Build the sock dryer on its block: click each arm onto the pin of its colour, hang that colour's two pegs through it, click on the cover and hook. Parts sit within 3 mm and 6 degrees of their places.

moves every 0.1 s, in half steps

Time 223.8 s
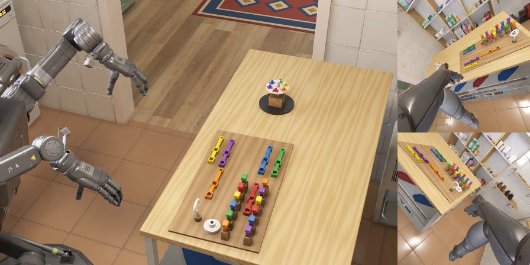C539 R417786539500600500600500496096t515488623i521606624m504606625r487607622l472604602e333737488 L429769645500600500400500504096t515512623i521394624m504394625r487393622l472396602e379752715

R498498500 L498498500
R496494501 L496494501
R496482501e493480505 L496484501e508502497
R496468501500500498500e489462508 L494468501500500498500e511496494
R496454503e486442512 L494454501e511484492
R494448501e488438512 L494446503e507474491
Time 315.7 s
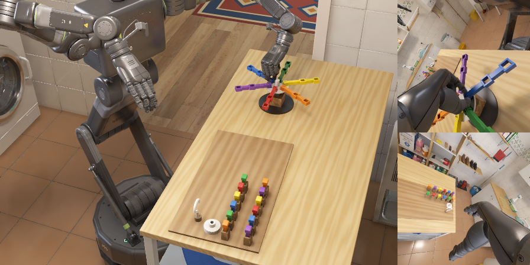C539 R448739595500600500568500427096t515488623i521606624m504606625r487607622l472604602e353683626 L559807717510598484578502562003t516467624i516441625m506455563r490457556l478458551e533741797

L497516507493500497500
L499514504498500500500
hold
hold
L500504502502498502500
L498498502502496500500
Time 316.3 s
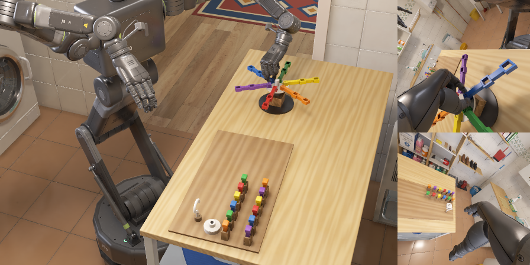C539 R447739595500600500568500427096t515488623i521606624m504606625r487607622l472604602e353683626 L559807718511598482578503563003t515467624i516441625m506455563r490457556l478458551e532741799

L498494502
L498492500500498500500
L500492500
hold
L498500500
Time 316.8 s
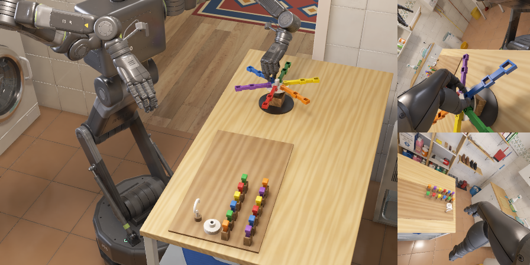C539 R448739595500600500568500427096t515488623i521606624m504606625r487607622l472604602e353683626 L559806718511598482577503564004t516467624i516441625m506455563r490457556l478458551e532741800

L498506498
L498510498
L498512498
L498514500
L498516500
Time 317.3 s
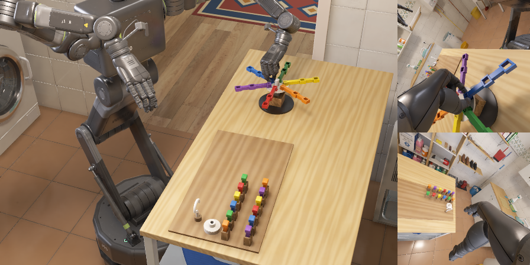C539 R448739595500600500568500427096t515488623i521606624m504606625r487607622l472604602e353683626 L559807718511598482577503564003t516467624i516442625m506455563r490457556l478458551e532741799

L500516500t504484495
L500516500
hold
hold
L500518500t505475490i504523490m500500501
L500520498t506469486i506529485
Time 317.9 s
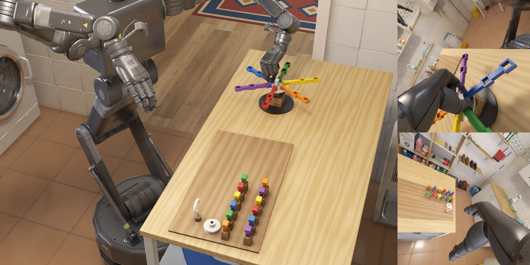C539 R447739596500600500568500427096t515488623i521606624m504606625r487607622l472604602e353683626 L559808718511598482577503564003t516467624i516442625m506455563r490457556l478458551e532741799

L502520498i506530485
Lt503469486i506530484
Lm500500499
hold
hold
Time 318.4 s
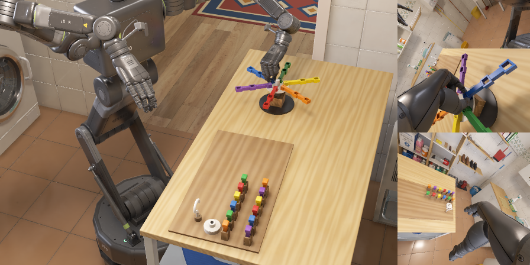C539 R447739595500600500568500427096t515488623i521606624m504606625r487607622l472604602e353683626 L559808717512598481577503564002t514466624i516442625m506455563r490457556l478458551e532741799

L498520502
hold
hold
hold
hold
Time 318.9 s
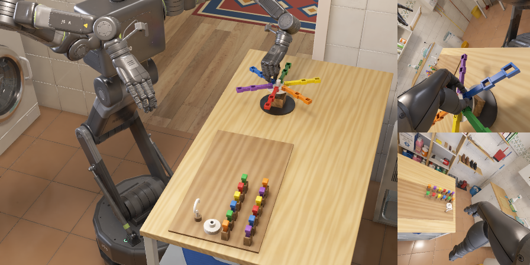C539 R447740595500600500568500427096t515488623i521606624m504606625r487607622l472604602e353683626 L559808717512597481577503564002t512466623i516442625m507455562r490457556l478458551e532741799

hold
hold
hold
hold
hold
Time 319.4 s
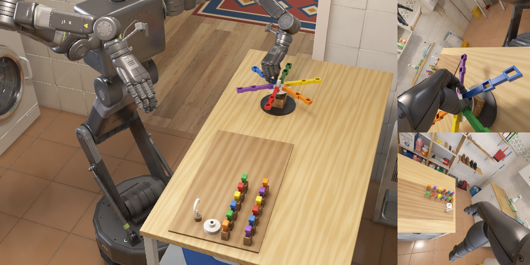C539 R448740595500600500568500427096t515488623i521606624m504606625r487607622l472604602e353683626 L560808717512597481576503564002t510466623i516442625m507455562r490457556l478458551e532741799

hold
hold
hold
L493516507505498503500
L494506503505482503500
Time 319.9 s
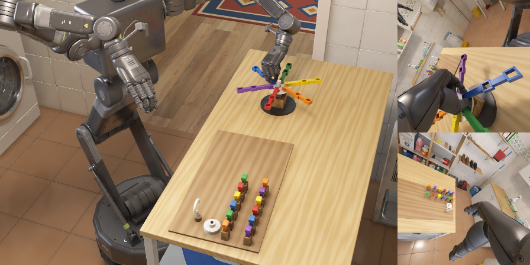C539 R448740595500600500568500427096t515488623i521606624m504606625r487607622l472604602e353683626 L560808716512597481576503565002t510466623i516442625m507455562r490457556l478458551e532741799

L497496496504468501500
L497492496502472502500
L498490498500486500500
L498492500500496500500
hold
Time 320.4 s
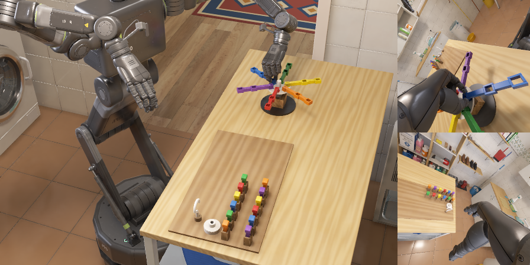C539 R448739596500600500568500427096t515488623i521606624m504606625r487607622l472604602e353683626 L560807716514598484565503576002t510466623i517442625m507455562r490457556l478458551e530741801

L498502500
L498506500
L498512500
L498514500
L498514500
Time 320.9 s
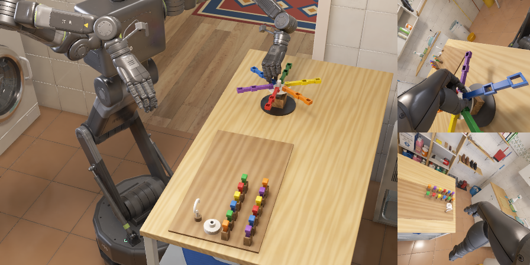C539 R448739595500600500568500427096t515488623i521606624m504606625r487607622l472604602e353683626 L560808716514598484565503576002t510466623i517442625m507455562r490457556l478458551e531741801

L498516500
L500516500
hold
L498516502
hold
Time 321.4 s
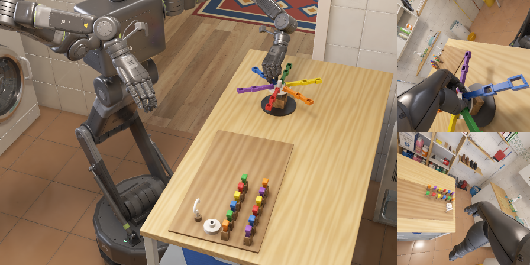C539 R447739595500600500568500427096t515488623i521606624m504606625r487607622l472604602e353683626 L560808716514598484565503576002t509466623i516443624m507455562r490457556l478458551e531741801

hold
hold
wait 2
Lt512470486i506529485
Lt511470487i506530485
hold
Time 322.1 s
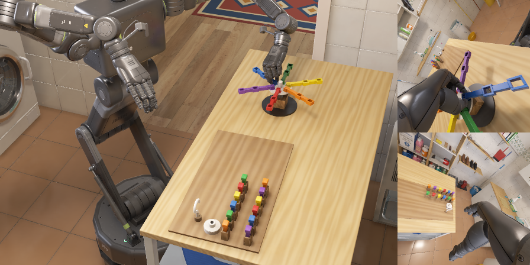C539 R448740595500600500568500427096t515488623i521606624m504606625r487607622l472604602e353683626 L561808715515598484565503576002t508466623i516443624m507455562r490457556l478458551e531741801

hold
hold
hold
hold
hold
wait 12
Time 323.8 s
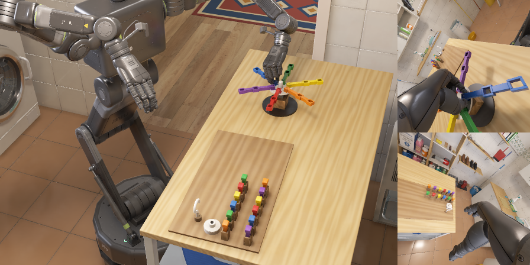C539 R448740595500600500568500427096t515488623i521606624m504606625r487607622l472604602e353683626 L561808715515598483564503576001t507465623i516443625m507455562r490457556l478458551e531741801

hold
hold
hold
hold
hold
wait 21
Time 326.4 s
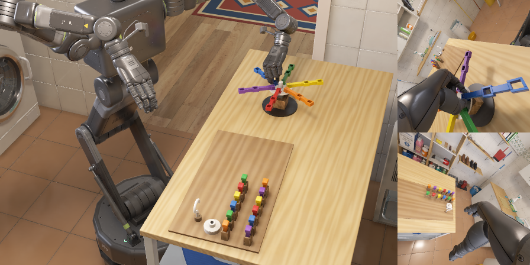C539 R448740595500600500568500427096t515488623i521606624m504606625r487607622l472604602e353683626 L561808715515598483564503576001t506465623i516443625m507455562r490457556l478458551e531741801

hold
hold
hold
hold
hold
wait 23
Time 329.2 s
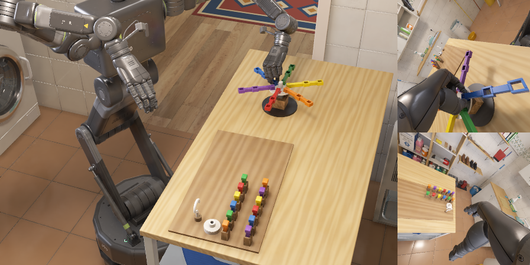C539 R448740595500600500568500427096t515488623i521606624m504606625r487607622l472604602e353683626 L561808715515598483564503576001t506465623i516443625m507455562r490457556l478458551e531741801

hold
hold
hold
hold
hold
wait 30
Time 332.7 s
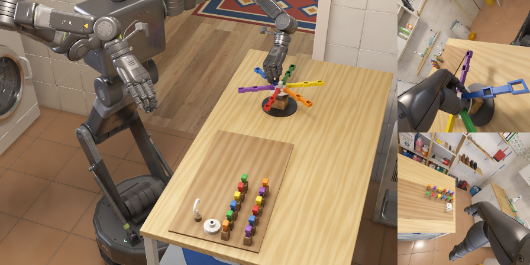C539 R448740595500600500568500427096t515488623i521606624m504606625r487607622l472604602e353683626 L561808715515598483564503576001t506465623i516443625m507455562r490457556l478458551e531741801

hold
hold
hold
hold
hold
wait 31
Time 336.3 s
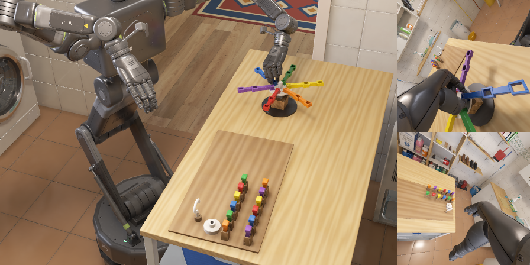C539 R448740595500600500568500427096t515488623i521606624m504606625r487607622l472604602e353683626 L561808715515598483564503576001t506465623i516443625m507455562r490457556l478458551e531741801

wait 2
L491512508502498502500
L494504503502484502500
L498494498502470502500
L500490498502474502500
L498490498
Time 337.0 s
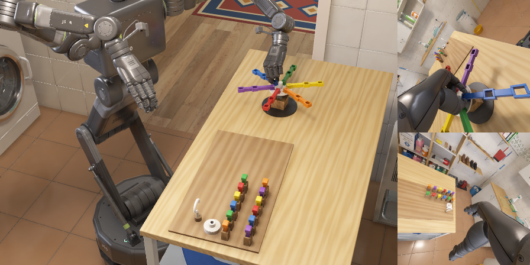C539 R448740595500600500568500427096t515488623i521606624m504606625r487607622l472604602e353683626 L561808715516598487553503585001t507465623i516443625m507455562r490457556l478458551e530741803

L498490500500496500500
L498494500
L500500500
L498506498
L498510498
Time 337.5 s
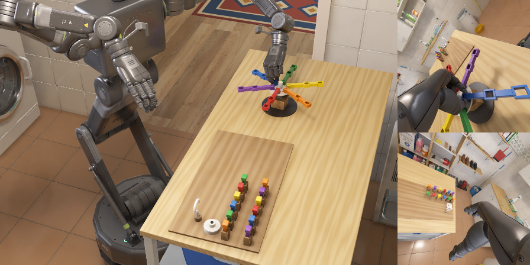C539 R448739595500600500568500427096t515488623i521606624m504606625r487607622l472604602e353683626 L561808715516598487552503585001t507465623i516443625m507455562r490457556l478458551e529741803

L498512500
L498514500
L498516500
hold
hold
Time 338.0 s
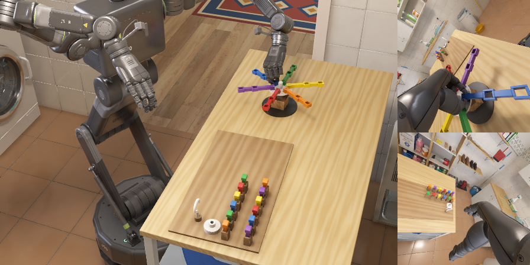C539 R447739596500600500568500427096t515488623i521606624m504606625r487607622l472604602e353683626 L561808714517598486552503585001t506465623i516443625m507455562r490457556l478458551e530741803

hold
hold
hold
hold
hold
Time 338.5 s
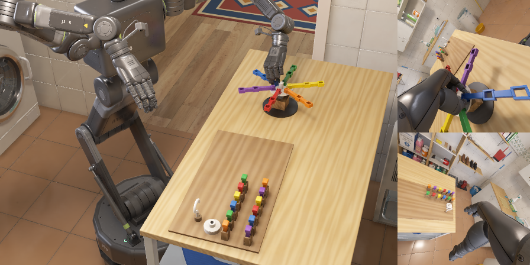C539 R448740595500600500568500427096t515488623i521606624m504606625r487607622l472604602e353683626 L561808714517598486552504585001t506465623i516443625m507455562r490457556l478458551e530741802

hold
hold
hold
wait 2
L493514507
hold
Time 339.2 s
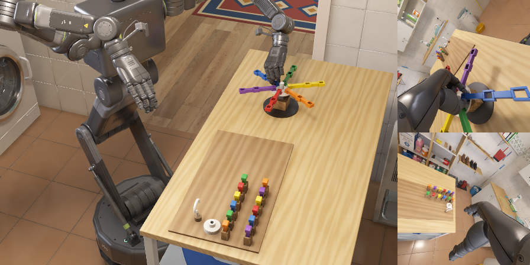C539 R448740595500600500568500427096t515488623i521606624m504606625r487607622l472604602e353683626 L562808713517597486552504585001t505465622i516443625m507455562r490457556l478458551e530741802

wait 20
Lt515470487
hold
hold
hold
hold
hold
hold
hold
hold
hold
hold
hold
hold
hold
Lt516470487
hold
hold
hold
hold
hold
hold
hold
hold
hold
hold
hold
hold
hold
hold
hold
Lt517470487i506529485
hold
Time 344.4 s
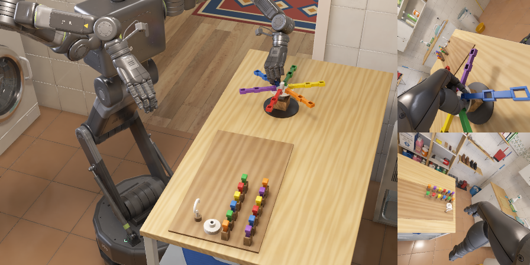C539 R448740595500600500568500427096t515488623i521606624m504606625r487607622l472604602e353683626 L562808713517597485552504585001t505465622i516443625m507455562r490457556l478458551e530741802

hold
hold
hold
hold
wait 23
Lt518470487
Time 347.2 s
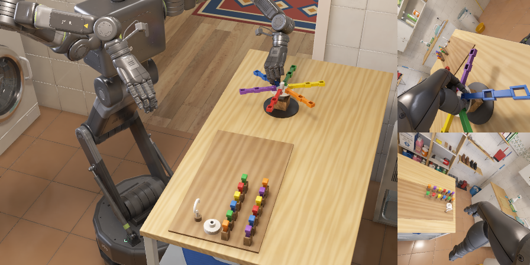C539 R448740595500600500568500427096t515488623i521606624m504606625r487607622l472604602e353683626 L562808713517597485552504585001t505465622i516443625m507455562r490457556l478458551e530741802

hold
hold
hold
hold
hold
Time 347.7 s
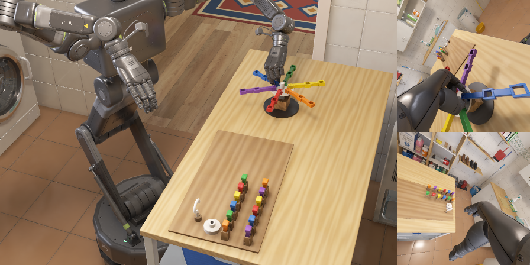C539 R448740595500600500568500427096t515488623i521606624m504606625r487607622l472604602e353683626 L562808713517597485552504585001t506465623i516443625m507455562r490457556l478458551e530741802

hold
hold
hold
hold
hold
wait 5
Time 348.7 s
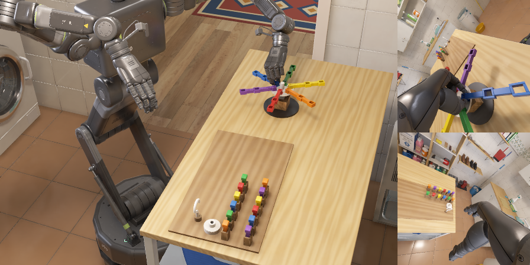C539 R448740595500600500568500427096t515488623i521606624m504606625r487607622l472604602e353683626 L562808713517597485552504585001t507465623i516443625m507455562r490457556l478458551e530741802

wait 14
Lt515470486i506529484
hold
hold
hold
hold
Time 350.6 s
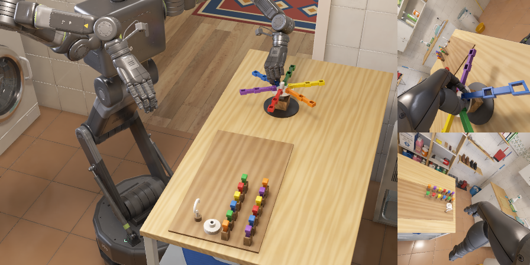C539 R448740595500600500568500427096t515488623i521606624m504606625r487607622l472604602e353683626 L562808713517597485552504585001t507465622i516443625m507455562r490457556l478458551e530741802

hold
hold
hold
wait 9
L494504503505496503500t514471488i506530484
L498496498503490504500
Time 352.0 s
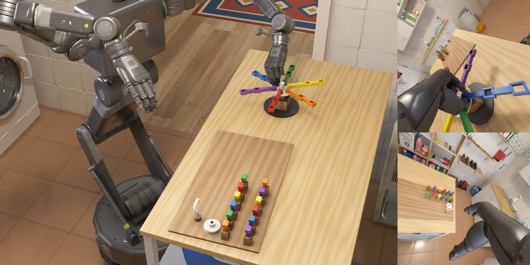C539 R448740595500600500568500427096t515488623i521606624m504606625r487607622l472604602e353683626 L562808713516598487550503586001t507465623i516443625m507455562r490457556l478458551e530741802

L500492498502490502500
L498490500
hold
hold
L498502500
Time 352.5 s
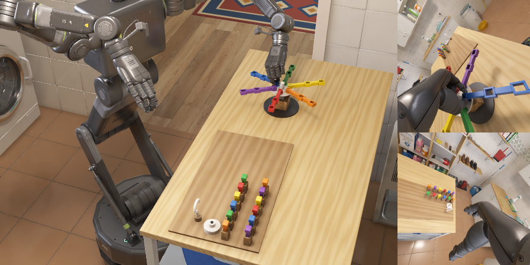C539 R448739595500600500568500427096t515488623i521606624m504606625r487607622l472604602e353683626 L562807713517598488547503588002t508466623i517443625m507455562r490457556l478458551e530741802

L498506500
L498510500
L498512500
L498514502
L496516503
